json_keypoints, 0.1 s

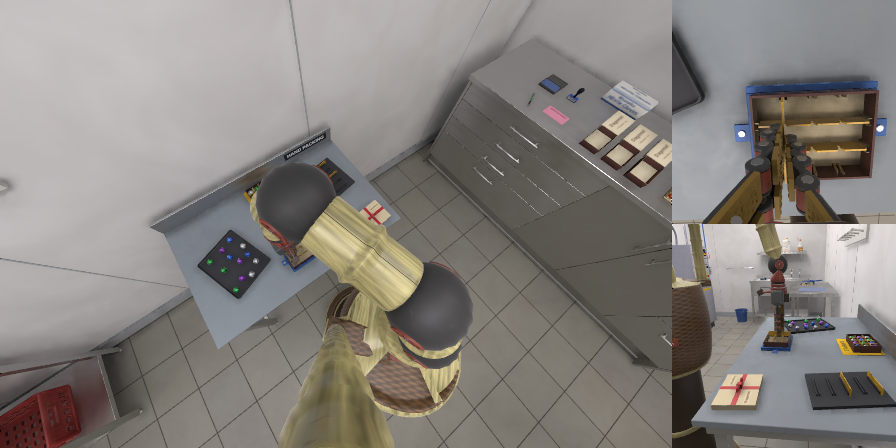R 213 444 59, 0 -1 -100, 76 -65 0, 1. Base. Camera 28 212 999, 35 8 -93, 24 -97 0
{"arm": {"points": [213.8, 445.3, 178.8, 205.3, 451.3, 58.8, 221.5, 437.6, 58.8]}, "base": [0.0, 0.0, 0.000]}

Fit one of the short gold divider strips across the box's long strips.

{"arm": {"points": [213.3, 445.0, 172.9, 205.3, 450.8, 52.9, 220.5, 437.9, 52.9]}, "base": [0.2, 0.0, 0.000]}
